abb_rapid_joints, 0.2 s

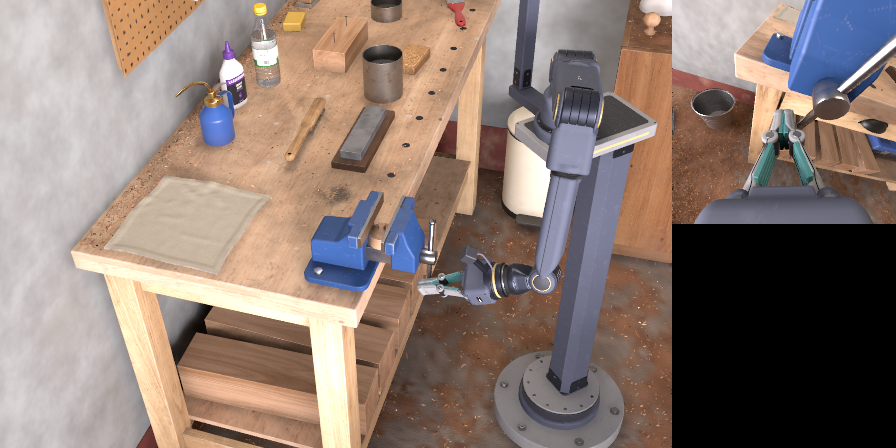R joints -52 67 -4 97 -79 68 143, 541 163 -5, 67 -66 -34, -58 -75 31, 0. Camera 1144 1165 1119, -30 -71 -64, -90 43 -6
MoveAbsJ [-51.9,67.1,-4.5,96.7,-78.5,68.1,142.8], vmax, fine, tool0;
g_MoveTo 0.0;

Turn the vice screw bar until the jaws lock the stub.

MoveAbsJ [-52.0,66.9,-4.5,98.1,-78.3,68.0,143.6], vmax, fine, tool0;
g_MoveTo 0.1;
